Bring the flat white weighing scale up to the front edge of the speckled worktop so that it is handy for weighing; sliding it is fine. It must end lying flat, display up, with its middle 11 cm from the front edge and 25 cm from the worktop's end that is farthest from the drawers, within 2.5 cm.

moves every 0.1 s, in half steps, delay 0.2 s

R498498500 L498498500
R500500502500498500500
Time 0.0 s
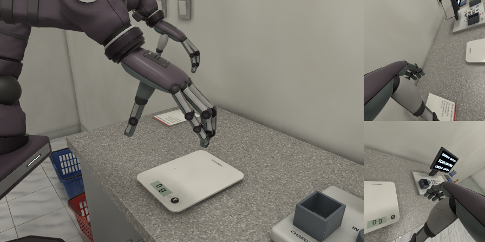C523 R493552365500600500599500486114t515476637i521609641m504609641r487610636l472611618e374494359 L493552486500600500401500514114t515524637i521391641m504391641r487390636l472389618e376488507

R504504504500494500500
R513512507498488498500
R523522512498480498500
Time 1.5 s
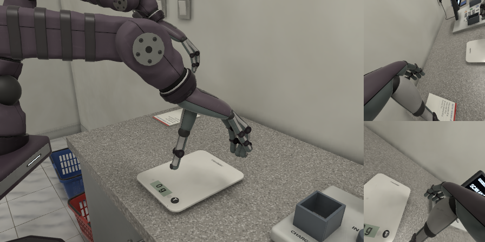C523 R513570374505600495590498543114t515476637i521609641m504609641r487610636l472611618e395512355 L493552486500600500401500514114t515524637i521391641m504391641r487390636l472389618e376488507

R532572515498486498500
R519554510500490498500
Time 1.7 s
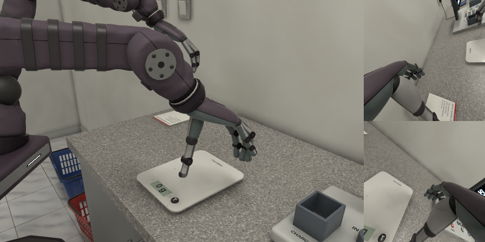C523 R517577377506600494586498551114t515476637i521609641m504609641r487610636l472611618e402520355 L493552486500600500401500514114t515524637i521391641m504391641r487390636l472389618e376488507

R511534505
hold
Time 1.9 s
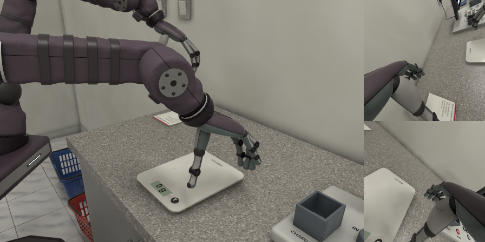C523 R520582378506600494584498554114t515476637i521609641m504609641r487610636l472611618e403522355 L493552486500600500401500514114t515524637i521391641m504391641r487390636l472389618e376488507

hold
hold
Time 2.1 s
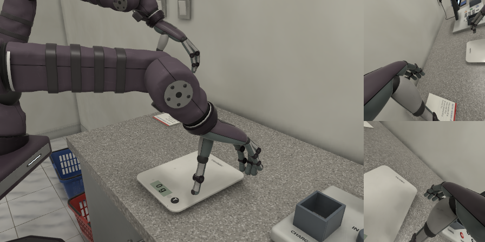C523 R521586378507600494583497556114t515476637i521609641m504609641r487610636l472611618e405525356 L493552486500600500401500514114t515524637i521391641m504391641r487390636l472389618e376488507

hold
hold
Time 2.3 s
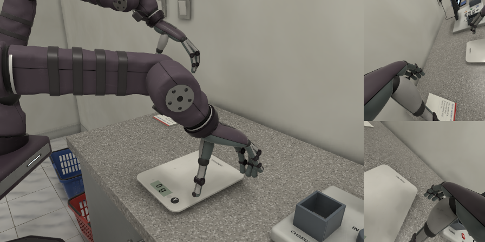C523 R521587379507600494583497556114t515476637i521609641m504609641r487610636l472611618e405525356 L493552486500600500401500514114t515524637i521391641m504391641r487390636l472389618e376488507

hold
R496498500
R496496500
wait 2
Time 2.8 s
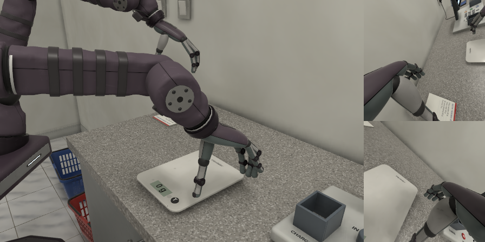C523 R521587379507600494583497556114t515476637i521609641m504609641r487610636l472611618e405525355 L493552486500600500401500514114t515524637i521391641m504391641r487390636l472389618e376488507

hold
R496508500
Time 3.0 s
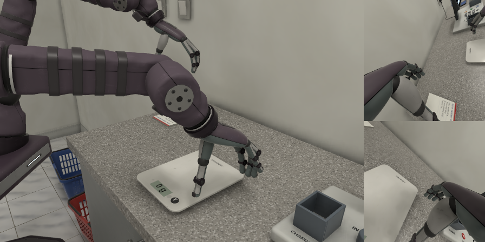C523 R521587379507600494583497556114t515476637i521609641m504609641r487610636l472611618e405525355 L493552486500600500401500514114t515524637i521391641m504391641r487390636l472389618e376488507

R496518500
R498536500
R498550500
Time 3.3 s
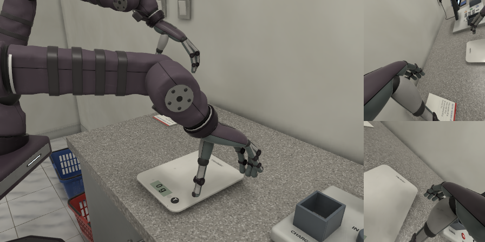C523 R521587379507600494583497556114t515476637i521609641m504609641r487610636l472611618e405525355 L493552486500600500401500514114t515524637i521391641m504391641r487390636l472389618e376488507

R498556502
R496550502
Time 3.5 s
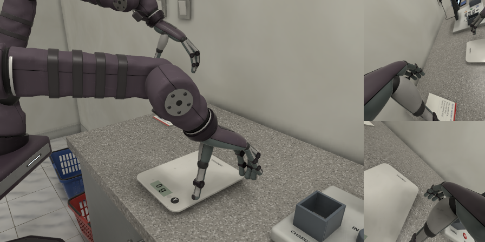C523 R521589379507600494583497556114t515476637i521609641m504609641r487610636l472611618e405525355 L493552486500600500401500514114t515524637i521391641m504391641r487390636l472389618e376488507

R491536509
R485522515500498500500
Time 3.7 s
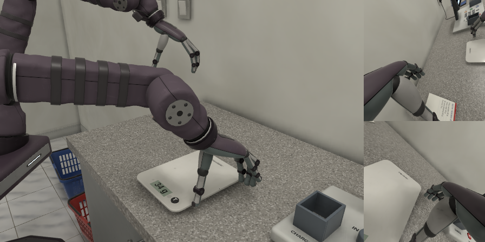C523 R521594379507600494583497556114t515476637i521609641m504609641r487610636l472611618e406526355 L493552486500600500401500514114t515524637i521391641m504391641r487390636l472389618e376488507

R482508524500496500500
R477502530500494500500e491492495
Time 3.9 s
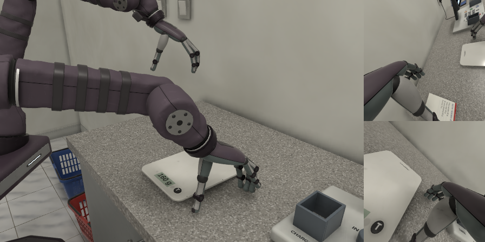C523 R520598379507600494583497556114t515476637i521609641m504609641r487610636l472611618e406527354 L493552486500600500401500514114t515524637i521391641m504391641r487390636l472389618e376488507

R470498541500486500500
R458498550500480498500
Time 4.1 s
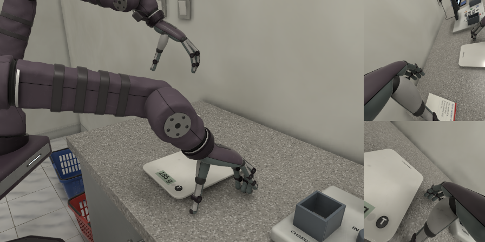C523 R519599381507600494582497557114t515476637i521609641m504609641r487610636l472611618e406526354 L493552486500600500401500514114t515524637i521391641m504391641r487390636l472389618e376488507

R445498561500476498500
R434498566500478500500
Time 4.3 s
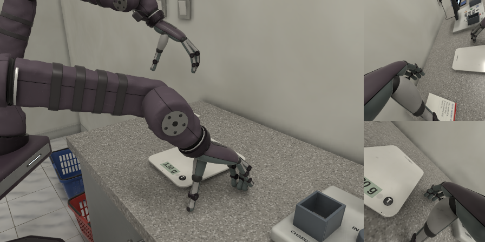C523 R517599383507600494581498559114t515476637i521609641m504609641r487610636l472611618e405525354 L493552486500600500401500514114t515524637i521391641m504391641r487390636l472389618e376488507

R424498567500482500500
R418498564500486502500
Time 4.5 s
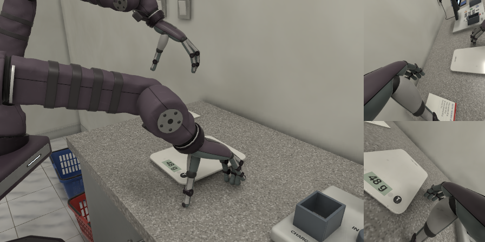C523 R514599388508600495577497564114t515476637i521609641m504609641r487610636l472611618e403523353 L493552486500600500401500514114t515524637i521391641m504391641r487390636l472389618e376488507

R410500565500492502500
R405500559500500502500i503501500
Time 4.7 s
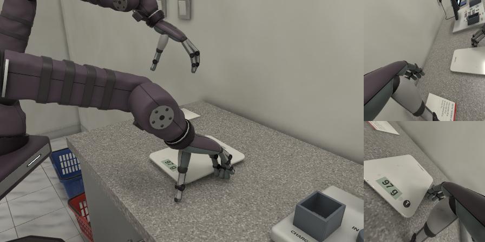C523 R507599394509599495573497568114t515476637i519609641m504609641r487610636l472611618e399518352 L493552486500600500401500514114t515524637i521391641m504391641r487390636l472389618e376488507

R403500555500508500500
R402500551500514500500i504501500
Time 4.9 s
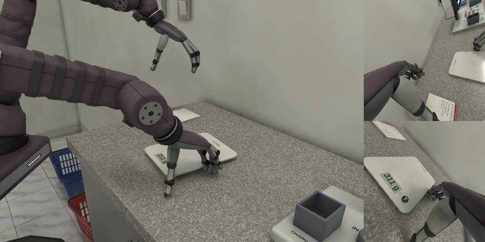C523 R502599398508600495572497570114t515476637i519609641m504609641r487610636l472611618e397515353 L493552486500600500401500514114t515524637i521391641m504391641r487390636l472389618e376488507

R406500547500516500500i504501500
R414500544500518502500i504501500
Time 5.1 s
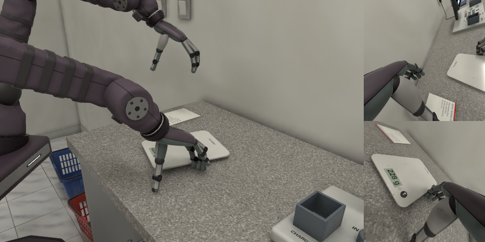C523 R495599402508600495573497568114t515475637i519609641m504609641r487610636l472611618e392509355 L493552486500600500401500514114t515524637i521391641m504391641r487390636l472389618e376488507

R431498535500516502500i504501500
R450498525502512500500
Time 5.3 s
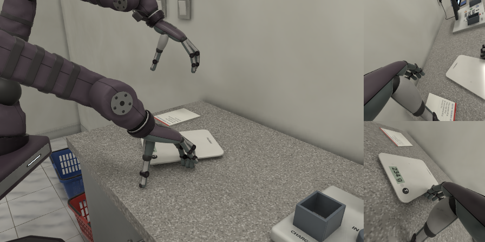C523 R487599406508599494576497565114t515475637i520609641m504609641r487610636l472611618e387503360 L493552486500600500401500514114t515524637i521391641m504391641r487390636l472389618e376488507

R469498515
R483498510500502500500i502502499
